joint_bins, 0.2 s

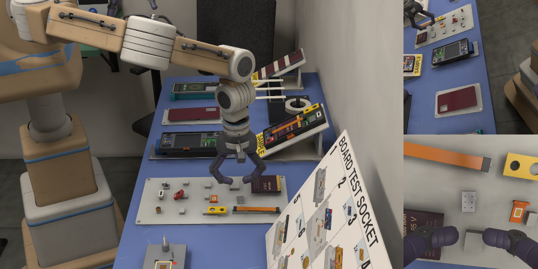R joints 90 58 -118 78 -62 6 -51, 379 -494 39, 0 1 -100, -95 31 1, 21, tips 0 -19 130, 0 18 130. L joints 73 39 -46 126 -76 18 144, 297 65 302, -10 -74 -67, -83 43 -35, 126, tips 0 75 146, 0 -74 147. Torso joints 583. Base. Camera -22 -1456 800, 27 81 -51, 93 -35 -6

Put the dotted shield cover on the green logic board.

121 128 125 115 136 131 116 43 128 128 128 128 128 128 128 128 128 128 128 128 128 255 128 128 128 128 128 128 128 128 128 128
